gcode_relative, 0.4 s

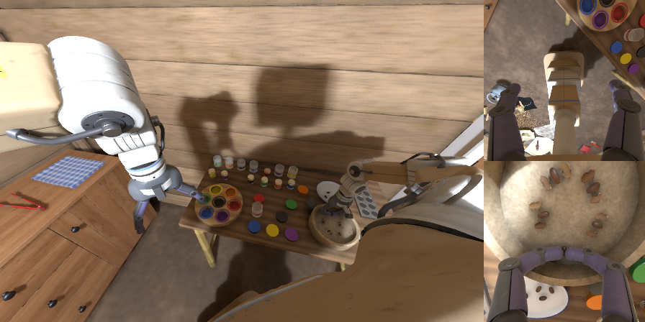R 200 -617 37, 0 0 -100, 60 80 0, 2, tips 0 -10 130, 0 9 131. L 348 -16 390, 0 0 -100, 0 -100 0, 126, tips 0 75 146, 0 -74 147. Base. Head -32 42. Camera 86 -49 746, 63 -39 -67, -53 -85 0

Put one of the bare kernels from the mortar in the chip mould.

T1 G91 G1 X-2.7 Y1.8 Z13.5 A0.0 B0.0 C0.0 S0.0
T2 G91 G1 X-0.4 Y0.2 Z0.2
